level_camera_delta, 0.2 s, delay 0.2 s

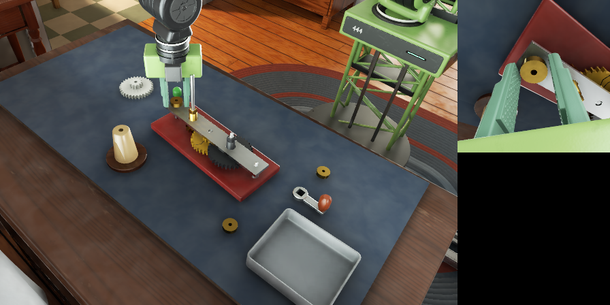R -89 537 649, 0 100 0, 100 0 8, 33. Camera 606, 4 73 69, 100 -5 0

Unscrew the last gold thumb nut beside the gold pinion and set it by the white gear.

R500500500500473500489
